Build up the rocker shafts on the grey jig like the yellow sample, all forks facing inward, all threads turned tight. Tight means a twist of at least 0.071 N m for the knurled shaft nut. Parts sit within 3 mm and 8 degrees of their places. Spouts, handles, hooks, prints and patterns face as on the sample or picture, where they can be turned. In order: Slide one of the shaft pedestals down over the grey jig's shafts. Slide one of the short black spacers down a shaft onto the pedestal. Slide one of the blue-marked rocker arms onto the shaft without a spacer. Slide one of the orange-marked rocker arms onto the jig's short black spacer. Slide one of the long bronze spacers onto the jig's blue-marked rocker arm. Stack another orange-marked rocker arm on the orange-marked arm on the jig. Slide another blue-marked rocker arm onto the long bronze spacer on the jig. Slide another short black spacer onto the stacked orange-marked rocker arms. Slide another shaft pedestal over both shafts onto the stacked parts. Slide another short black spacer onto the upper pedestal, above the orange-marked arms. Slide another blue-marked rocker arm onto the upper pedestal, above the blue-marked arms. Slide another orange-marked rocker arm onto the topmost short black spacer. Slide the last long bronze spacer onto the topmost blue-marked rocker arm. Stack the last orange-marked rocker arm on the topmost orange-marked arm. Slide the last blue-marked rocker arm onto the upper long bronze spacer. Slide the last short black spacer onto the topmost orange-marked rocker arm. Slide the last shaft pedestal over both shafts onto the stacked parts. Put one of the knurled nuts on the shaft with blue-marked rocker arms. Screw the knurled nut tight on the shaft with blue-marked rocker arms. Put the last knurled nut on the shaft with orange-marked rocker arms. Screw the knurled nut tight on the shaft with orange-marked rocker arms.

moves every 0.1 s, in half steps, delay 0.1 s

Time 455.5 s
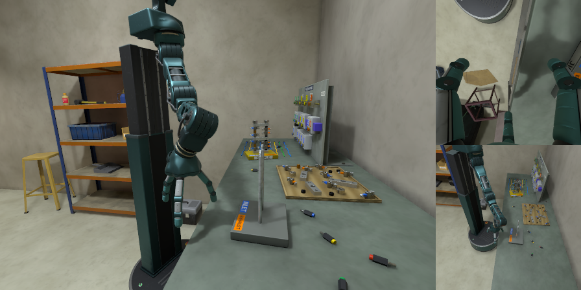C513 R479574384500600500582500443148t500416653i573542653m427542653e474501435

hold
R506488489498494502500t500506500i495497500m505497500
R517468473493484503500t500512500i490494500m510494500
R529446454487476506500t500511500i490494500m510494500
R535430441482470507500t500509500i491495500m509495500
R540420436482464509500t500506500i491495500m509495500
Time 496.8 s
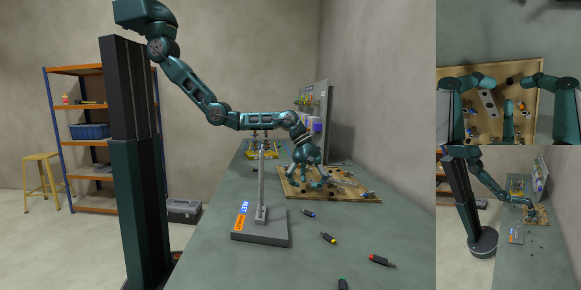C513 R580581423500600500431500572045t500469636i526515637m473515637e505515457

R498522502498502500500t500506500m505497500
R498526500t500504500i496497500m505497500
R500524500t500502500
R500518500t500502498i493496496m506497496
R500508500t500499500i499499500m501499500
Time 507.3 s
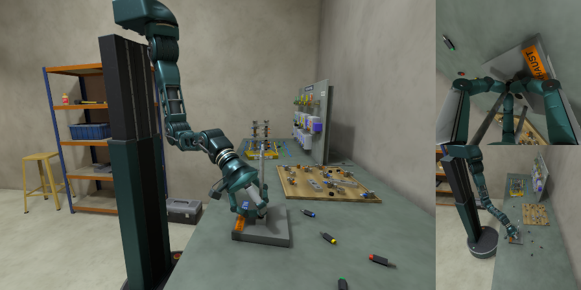C513 R529577373548587485483526595012t500485636i511506636m486508634e464534454

R500470500t500492500i510506500m492505501
R500450500t500490501i511506500m491505501
R500422500m494504501
R502402500502500502500m496502501
R502396500505500517500m497502501
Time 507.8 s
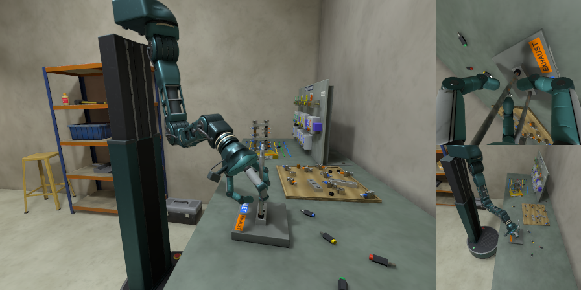C513 R529563372547587485484525595034t500474636i522513636m478512635e465533454

R502404500510500536500m498501501
R504420499515500552500
R507430497518500558500
R505420497515500550500
R509406504510498534500
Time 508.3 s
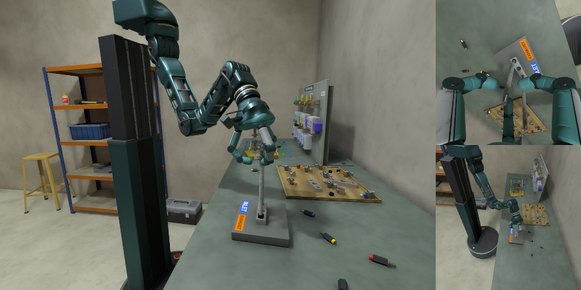C513 R529541372511599495477507597037t500473637i523513636m476514636e481522437

R538416523502494513500
R571438544494488497500
R593466560490484490500
R599490569490482488500
R596508575492480488500
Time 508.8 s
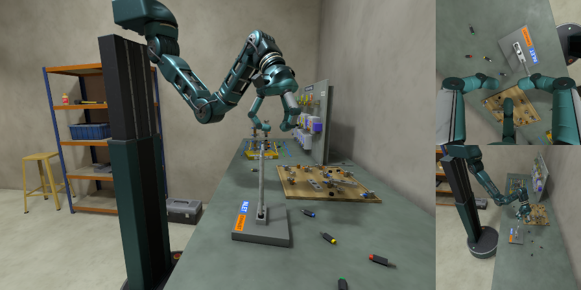C513 R545524382506600493468509594037t500473637i523513636m476514636e497511434

R587518579494480489500
R577530587498482491500
R567540592499482494500m501500500
R558546596502480498500
R553548599504480501500
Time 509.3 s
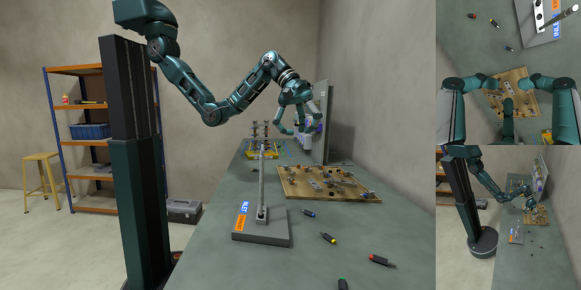C513 R567531406515598491452515587037t500473637i523513636m477514636e502515449

R548550602504480503500
R542550603504480503500
R538548605503480505500
R535548606503480505500
R531548607503480507500
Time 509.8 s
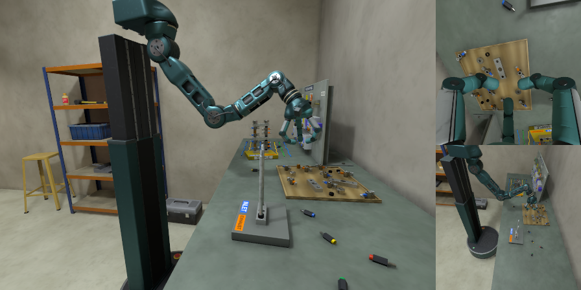C513 R579545434512599497436510576037t500473637i523513636m477513636e503519462

R527546609503480507500
R522544612501480506500
R518546613501480506500
R514548612501480508500
R510550610501480508500
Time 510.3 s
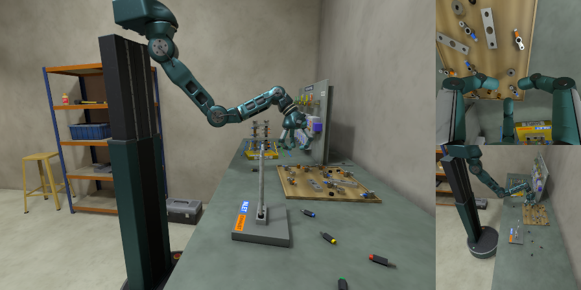C513 R585558465506600499423505563037t500473637i523513636m477513636e504519475

R504562602501482506500
R500572587501484506500
R498576553
R500572520
R500546502
